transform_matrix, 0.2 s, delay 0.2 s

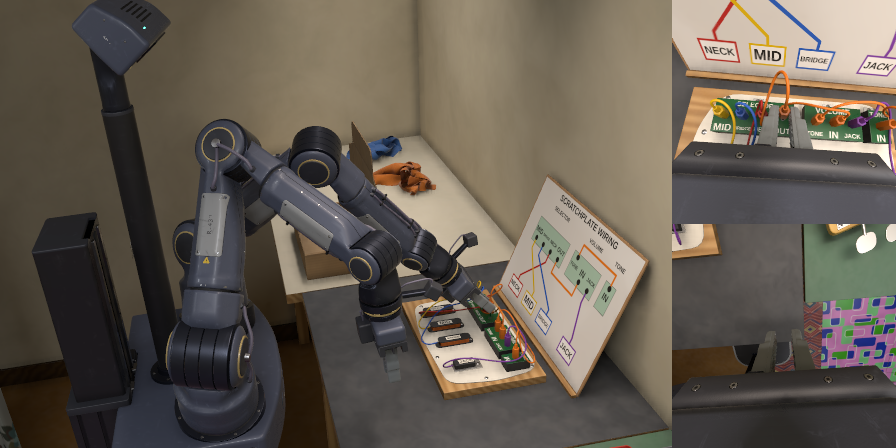R 360 -220 199, 8 0 -100, 0 -100 0, 18. L 646 97 82, 69 0 -73, 0 -100 0, 12. Base. Camera 160 -1200 975, 11 89 -44, 98 -17 -8
right matrix: 0.997 0.005 0.083 0.360 0.004 -1.000 0.002 -0.220 0.083 -0.001 -0.997 0.199; gripper: 0.018
left matrix: 0.728 0.002 0.685 0.646 0.003 -1.000 0.000 0.097 0.685 0.002 -0.728 0.082; gripper: 0.012
base: 0.000 0.000 0.000

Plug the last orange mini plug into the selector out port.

left matrix: 0.728 0.002 0.686 0.645 0.004 -1.000 0.000 0.097 0.686 0.003 -0.728 0.073; gripper: 0.000
